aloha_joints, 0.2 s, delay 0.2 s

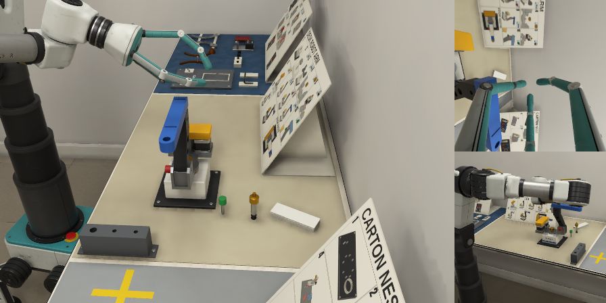R joints 82 67 -109 134 -3 -58 124, 627 -194 322, 90 14 -42, 44 -43 79, 29, tips 0 -17 198, 20 11 198, -21 12 198. Torso joints 421. Base. Camera 865 -1002 686, -19 82 -55, 98 22 -1
[1.427, 1.172, -1.904, 2.331, -0.051, -1.009, 2.163, 0.17, 0.000, -0.017, 0.198, 0.020, 0.011, 0.198, -0.021, 0.012, 0.198, 0.421, 0.000, 0.000, 0.000]

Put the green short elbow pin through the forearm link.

[1.535, 0.968, -1.821, 2.056, 0.690, -0.993, 2.195, 0.07, 0.000, -0.016, 0.198, 0.013, 0.007, 0.197, -0.014, 0.008, 0.197, 0.425, 0.000, 0.000, 0.000]
